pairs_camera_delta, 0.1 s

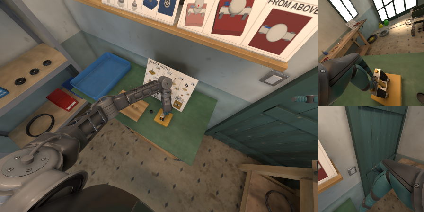R 415 -17 269, 0 -15 99, 100 1 0, 96, tips 15 -12 123, 21 106 124, 4 106 125, -13 107 122. L 41 40 762, 0 43 90, -20 -88 43, 6, tips 15 -31 124, 16 -61 126, 6 -43 71, -10 -40 63. Base. Head 31 64. Camera 846, 0 -44 -90

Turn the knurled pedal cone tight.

R: position x=-1 y=+0 z=+0 | L: position x=-2 y=+0 z=+1 rotation rx=+0.0 ry=-12.1 rz=-24.7 grip=+4 thumb thumb_x=+0 thumb_y=+2 thumb_z=+0 index index_x=-1 index_y=-4 index_z=+0 middle middle_x=+0 middle_y=+0 middle_z=+0 ring ring_x=+0 ring_y=+0 ring_z=+0 | base forward=+0 left=+0 turn_left=+0.0
